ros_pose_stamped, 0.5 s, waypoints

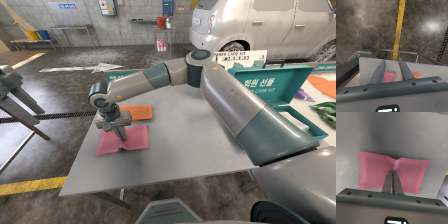R 460 172 866, 0 0 -100, -3 100 0, 4. L 478 448 1041, 0 0 -100, 96 26 0, 46. Base. Head -7 45. Camera 135 -7 1350, 70 -9 -71, -12 -99 0
right_pose: {position: {x: 0.4604, y: 0.1723, z: 0.8664}, orientation: {x: -0.013, y: 1.000, z: -0.001, w: 0.002}}
right_gripper: {position: 0.0043}
left_pose: {position: {x: 0.4783, y: 0.4475, z: 1.0409}, orientation: {x: 0.606, y: 0.795, z: 0.002, w: 0.001}}
left_gripper: {position: 0.0458}
base: {forward: 0.0000, left: 0.0000, turn_left: 0.000}
head: {pan: -0.120, tilt: 0.781}

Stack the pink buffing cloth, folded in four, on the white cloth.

right_pose: {position: {x: 0.4598, y: 0.1702, z: 0.9035}, orientation: {x: -0.014, y: 1.000, z: 0.002, w: 0.002}}
right_gripper: {position: 0.0041}
left_pose: {position: {x: 0.4785, y: 0.4477, z: 1.0407}, orientation: {x: 0.606, y: 0.795, z: 0.001, w: 0.001}}
